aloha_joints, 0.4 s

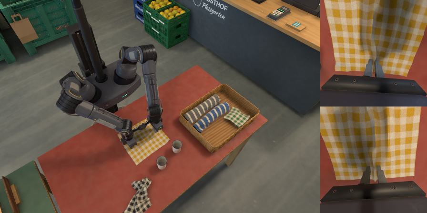R joints 3 58 18 94 -53 46 -38, 492 -100 13, 0 0 -100, 100 -3 0, 18. L joints -20 58 -12 92 -15 36 -65, 497 88 13, 0 0 -100, -100 2 0, 7. Torso joints 536. Base. Camera 1076 -299 1216, -48 35 -80, 61 80 -1
[-0.351, 1.012, -0.214, 1.607, -0.270, 0.627, -1.139, 0.07, 0.049, 1.009, 0.322, 1.639, -0.920, 0.811, -0.659, 0.17, 0.536, 0.000, 0.000, 0.000]

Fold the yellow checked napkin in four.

[-0.349, 1.019, -0.214, 1.607, -0.271, 0.622, -1.138, 0.03, 0.050, 1.013, 0.319, 1.639, -0.922, 0.807, -0.658, 0.08, 0.535, 0.000, 0.000, 0.000]
